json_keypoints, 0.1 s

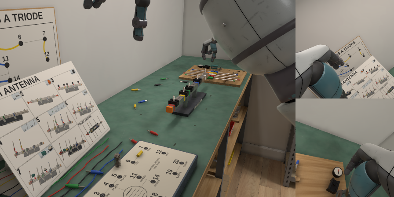R 737 -746 84, 3 -1 -100, 91 -41 3, 27, tips 22 25 153, 22 91 155, 9 54 93. L 625 548 453, 42 -7 -91, -89 16 -42, 119, tips 21 14 152, 30 -130 154, 6 -130 154. Base. Camera 286 1056 498, 42 -83 -37, -89 -45 0
{"right": {"points": [733.1, -744.7, 204.2, 715.1, -736.6, 83.5, 758.1, -756.1, 85.0], "thumb": [21.5, 24.8, 153.2], "index": [21.8, 90.8, 154.6], "middle": [8.7, 54.2, 92.6]}, "left": {"points": [574.8, 556.3, 561.3, 562.7, 558.7, 423.2, 686.9, 537.1, 481.8], "thumb": [21.4, 13.6, 151.9], "index": [29.9, -129.6, 153.6], "middle": [5.8, -130.1, 154.5]}, "base": [0.0, 0.0, 0.000]}

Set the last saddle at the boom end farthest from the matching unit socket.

{"right": {"points": [733.1, -744.6, 190.6, 716.4, -737.2, 69.9, 756.9, -755.6, 71.4], "thumb": [21.5, 27.8, 153.2], "index": [21.8, 88.3, 154.6], "middle": [8.5, 54.5, 92.7]}, "left": {"points": [575.3, 556.0, 561.0, 563.2, 558.4, 422.9, 687.3, 536.8, 481.5], "thumb": [21.4, 13.5, 151.9]}}
